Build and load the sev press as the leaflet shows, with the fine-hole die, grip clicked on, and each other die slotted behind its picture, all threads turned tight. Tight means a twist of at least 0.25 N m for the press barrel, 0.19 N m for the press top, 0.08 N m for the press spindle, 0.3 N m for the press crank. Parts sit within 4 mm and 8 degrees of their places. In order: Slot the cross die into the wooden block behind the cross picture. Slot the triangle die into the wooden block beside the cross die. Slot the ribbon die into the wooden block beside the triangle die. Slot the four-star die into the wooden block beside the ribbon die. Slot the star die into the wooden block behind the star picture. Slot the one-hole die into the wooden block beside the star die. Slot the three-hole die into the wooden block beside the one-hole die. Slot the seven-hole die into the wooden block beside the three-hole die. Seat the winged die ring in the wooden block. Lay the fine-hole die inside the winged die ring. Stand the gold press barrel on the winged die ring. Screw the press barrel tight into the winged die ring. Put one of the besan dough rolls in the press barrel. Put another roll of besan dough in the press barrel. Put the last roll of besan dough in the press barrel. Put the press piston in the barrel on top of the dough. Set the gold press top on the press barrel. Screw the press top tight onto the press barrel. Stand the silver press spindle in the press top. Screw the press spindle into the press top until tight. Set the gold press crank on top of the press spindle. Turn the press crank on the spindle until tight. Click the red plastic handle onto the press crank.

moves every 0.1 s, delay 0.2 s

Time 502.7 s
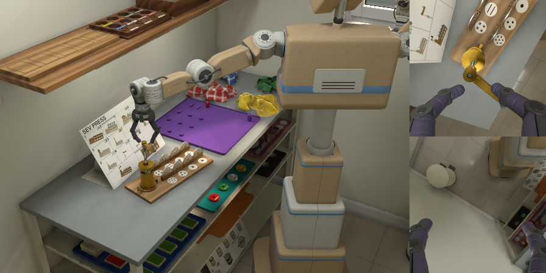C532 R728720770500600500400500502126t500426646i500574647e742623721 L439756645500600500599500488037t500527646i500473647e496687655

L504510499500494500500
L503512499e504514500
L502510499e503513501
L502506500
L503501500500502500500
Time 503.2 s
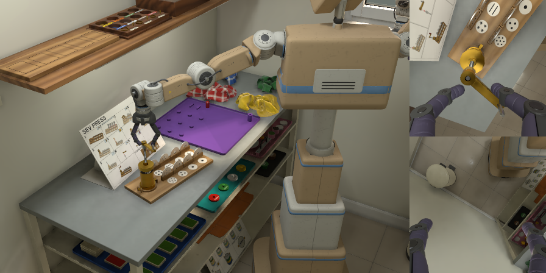C532 R728720770500600500400500502126t500426646i500574647e742623721 L440761645500600500600500493037t500527646i500473647e497692656

L500498499500515501500
L496498497500531501500
L493499496500544500500e499499502
L492498496500551500500e500508505
L491498498500554500500t500499499e499507507
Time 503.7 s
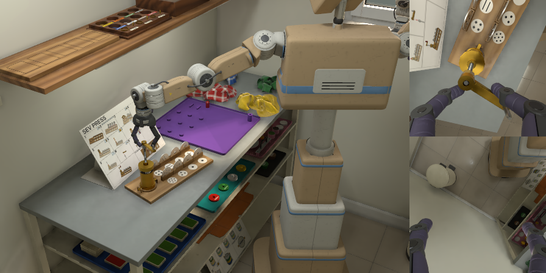C532 R729720770500600500400500502126t500426646i500574647e742623721 L439762644500600500589500455038t500528647i500473647e497691656

L490499500500554501500e497504508
L490499502500556501500e497504509
L492498504499556501500e497505509
L493498506499555501500e497502508
L494498508500556501500e496500508
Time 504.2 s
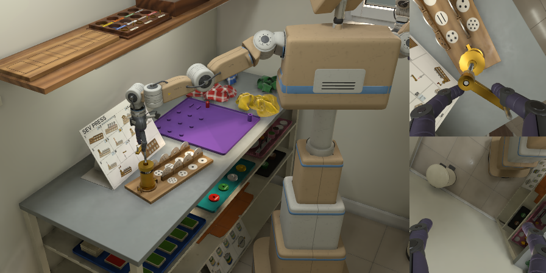C532 R728720770500600500400500502126t500426646i500574647e742623721 L434762645501600501519501402038t500528646i500473647e496694660

L496498509500556501500e497498506
L498498509499556501500e498499504
L500499509499556501500e498499503
L502499510500555500500t500498500
L504498510500556500500
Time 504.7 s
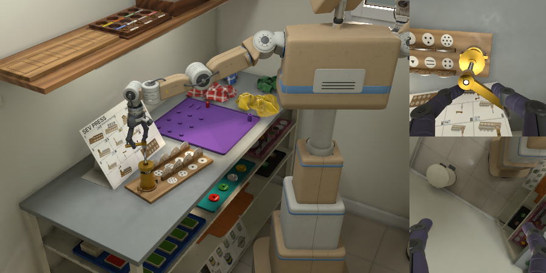C532 R728720770500600500400500502126t500426646i500574647e742623721 L431762650500600500426500432038t500528646i500473647e495693663

L505498510500556500500t500499500
L505498508501547500500
L505498506501536500500
L505499503501521500500
L504499500500507500500
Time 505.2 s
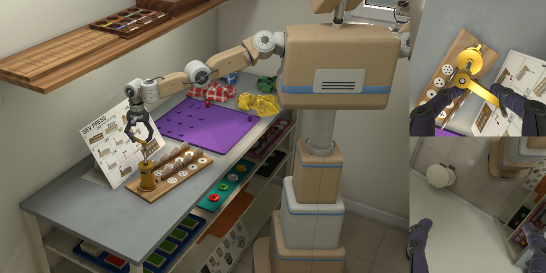C532 R728720770500600500400500502126t500426646i500574647e742623721 L433762655500600500402500521037t500527646i500473647e494691663

L502498499500501500500
hold
Lt500500501
L502497499
L503491498500498500500
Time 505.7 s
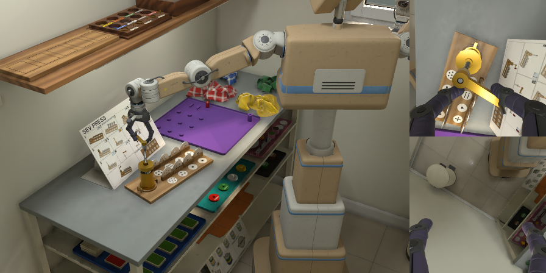C532 R728720770500600500400500502126t500426646i500574647e742623721 L433762656500600500405500533037t500527646i500473647e494691663

L503486496500496500500
L505485493500492500500t500500499
L507488491501486500500
L505493493501475500500
L502497497500464500500
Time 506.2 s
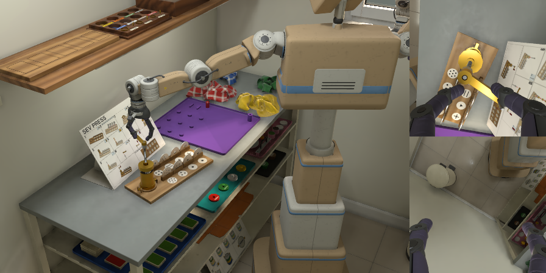C532 R728720770500600500400500502126t500426646i500574647e742623721 L434757654500600500403500524038t500527646i500473647e495691661

L501498499500453499500
L502499500500445499500
L502499500500441500500
L501499499500442500500
L501498499500441500500
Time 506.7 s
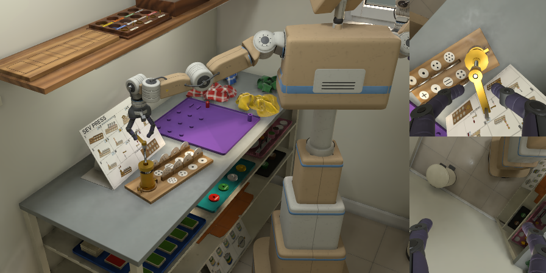C532 R728720770500600500400500502126t500426646i500574647e742623721 L435756653500600500422500437038t500527646i500473647e496696663

L502498499500442500500
L502499499500442500500
L501499499500440500500
L501498499500442500500
L501498499500441500500
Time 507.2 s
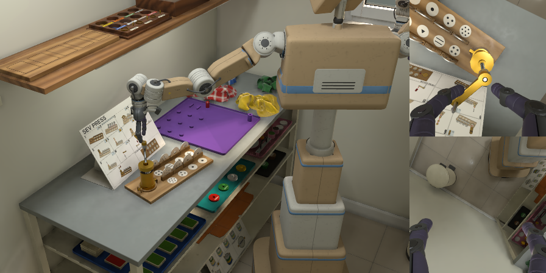C532 R728720770500600500400500502126t500426646i500574647e742623721 L435756653500600500510500400038t500527646i500473647e498704668

L501499499500441500500
L501499498500441500500
L501498498500441500500
L501498499500442500500
L501499499500442500500
